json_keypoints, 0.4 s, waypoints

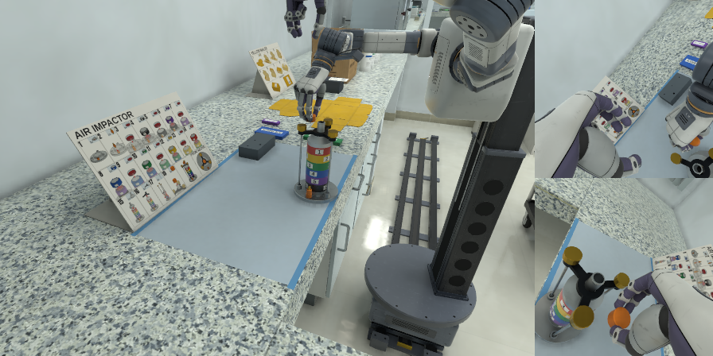R 494 212 238, 0 0 -100, 47 88 0, 22, tips 15 29 124, 24 65 125, 6 66 125, -10 42 56, -22 42 51. L 513 281 476, 0 0 -100, -88 47 0, 40, tips 15 -19 124, 24 -74 125, 6 -74 125, -10 -40 66, -21 -39 60. Base. Camera 390 1183 567, 21 -84 -49, -97 -24 0
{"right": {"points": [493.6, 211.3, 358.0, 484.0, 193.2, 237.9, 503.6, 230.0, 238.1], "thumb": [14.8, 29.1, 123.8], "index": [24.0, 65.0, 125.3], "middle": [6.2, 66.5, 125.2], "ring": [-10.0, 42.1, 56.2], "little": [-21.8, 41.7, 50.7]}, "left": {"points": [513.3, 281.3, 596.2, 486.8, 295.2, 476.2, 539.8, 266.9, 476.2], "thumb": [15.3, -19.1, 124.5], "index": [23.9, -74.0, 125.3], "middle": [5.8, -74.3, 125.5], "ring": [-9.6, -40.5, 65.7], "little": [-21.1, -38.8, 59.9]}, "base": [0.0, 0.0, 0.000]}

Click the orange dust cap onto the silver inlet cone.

{"right": {"points": [458.8, 261.4, 393.1, 453.4, 248.5, 273.2, 465.0, 273.0, 273.1], "thumb": [16.3, 46.5, 118.6], "index": [22.6, 56.1, 123.0], "middle": [6.0, 57.1, 121.9], "ring": [-10.6, 42.5, 55.8], "little": [-21.3, 41.3, 51.4]}, "left": {"points": [513.5, 281.9, 596.2, 487.0, 295.8, 476.1, 540.0, 267.5, 476.2], "thumb": [15.6, -19.2, 124.5], "ring": [-9.7, -40.6, 65.7], "little": [-20.8, -38.7, 60.0]}, "base": [0.0, 0.1, 0.000]}
